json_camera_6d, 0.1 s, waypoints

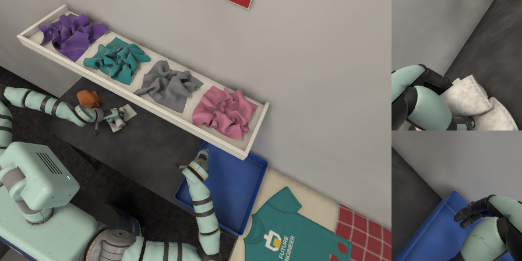R 18 132 917, -8 38 92, 47 -80 37, 68, tips 12 -1 105, 18 79 105, 3 79 105. L -386 -51 1049, 4 34 94, -78 60 -18, 17, tips 13 -23 104, 18 -52 105, 4 -53 105. Base. Camera 1776, 12 -45 -89
{"right": {"position": [0.018, 0.132, 0.917], "rotation": [-0.881, -0.459, 0.111, 0.466, -0.805, 0.368], "gripper": 0.068, "thumb": [0.012, -0.001, 0.105], "index": [0.018, 0.079, 0.105], "middle": [0.003, 0.079, 0.105]}, "left": {"position": [-0.386, -0.051, 1.049], "rotation": [0.619, 0.730, -0.290, -0.784, 0.595, -0.175], "gripper": 0.017, "thumb": [0.013, -0.023, 0.104], "index": [0.018, -0.052, 0.105], "middle": [0.004, -0.053, 0.105]}, "base": [0.000, 0.000, 0.000]}

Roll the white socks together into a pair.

{"right": {"position": [0.019, 0.132, 0.917], "rotation": [-0.881, -0.459, 0.112, 0.466, -0.805, 0.368], "gripper": 0.068, "thumb": [0.012, -0.001, 0.105], "index": [0.018, 0.080, 0.105], "middle": [0.003, 0.080, 0.105]}, "left": {"position": [-0.387, -0.056, 1.034], "rotation": [0.619, 0.730, -0.288, -0.774, 0.506, -0.382], "gripper": 0.000, "thumb": [0.013, -0.027, 0.103], "index": [0.018, -0.049, 0.104], "middle": [0.004, -0.051, 0.104]}, "base": [-0.001, 0.001, 0.000]}
